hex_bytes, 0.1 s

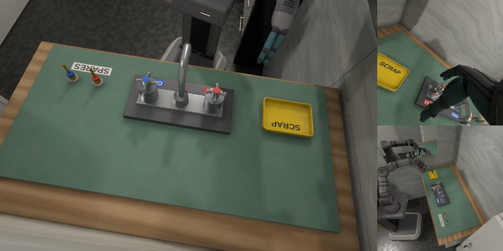R 214 391 374, 0 100 0, -41 0 -91, 81, tips 13 -10 103, 18 89 104, 3 90 105. Base. Camera 616, 5 92 39, 100 -5 0

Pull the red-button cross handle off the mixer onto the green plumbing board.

8048048028008008000008008008008008008008008008008DE8AE78E
